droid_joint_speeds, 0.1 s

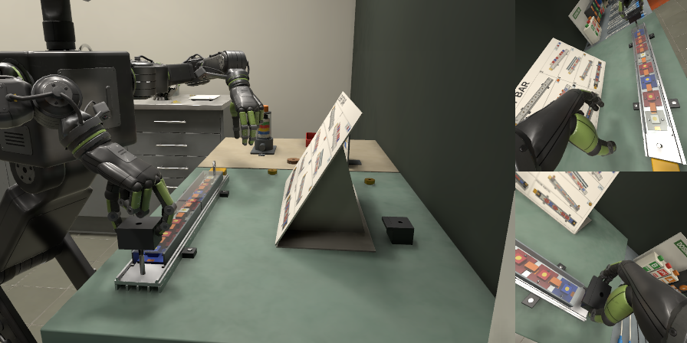R joints 96 71 -96 129 66 -60 45, 427 -221 104, 1 0 -100, 93 36 0, 53, tips 14 12 124, 24 80 125, 6 80 125, -10 43 56, -22 42 51. L joints 85 98 -75 135 99 -60 -3, 327 295 145, 0 0 -100, -76 65 0, 71, tips 14 -4 124, 24 -90 125, 6 -90 126, -10 -40 66, -21 -39 59. Torso joints 379. Base. Camera 872 -685 368, -44 86 -28, 89 45 0

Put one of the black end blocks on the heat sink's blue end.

[-0.05, 0.01, -0.02, 0.04, -0.09, 0.03, 0.05, 0.61, 0.000, 0.000, 0.000, 0.000, 0.000, 0.000, 0.000, 0.000, 0.000, 0.000, 0.000, 0.000, 0.000, 0.000, 0.000, 0.00, 0.00, 0.00, 0.00, 0.00, 0.00, 0.00, 0.26, 0.000, 0.000, 0.000, 0.000, 0.000, 0.000, 0.000, 0.000, 0.000, 0.000, 0.000, 0.000, 0.000, 0.000, 0.000, 0.000, 0.000, 0.000, 0.00]
